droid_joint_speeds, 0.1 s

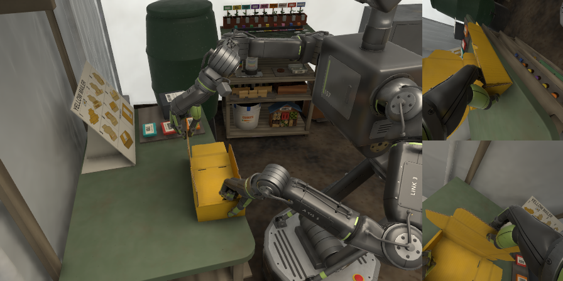R joints 96 8 -79 80 56 -90 72, 574 35 1024, 4 1 -100, 100 -5 4, 0, tips 15 39 124, 23 51 125, 6 51 125, -11 43 56, -22 41 51. L joints 32 43 -37 111 64 -65 -60, 482 155 813, 50 5 -86, 3 100 8, 11, tips 17 -36 124, 23 -63 124, 6 -62 123, -10 -44 56, -22 -41 54. Torso joints 360. Base. Camera 639 728 1504, -15 -79 -59, -98 22 -3

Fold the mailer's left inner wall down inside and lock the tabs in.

[0.00, 0.00, 0.00, 0.01, 0.00, 0.00, 0.00, 1.00, 0.000, 0.000, 0.000, 0.000, 0.000, 0.000, 0.000, 0.000, 0.000, 0.000, 0.000, 0.000, 0.000, 0.000, 0.000, 0.00, 0.01, 0.01, 0.00, 0.01, 0.00, -0.01, 1.00, 0.000, 0.000, 0.000, 0.000, 0.000, 0.000, 0.000, 0.000, 0.000, 0.000, 0.000, 0.000, -0.002, -0.005, -0.014, 0.000, 0.000, 0.000, 0.00]
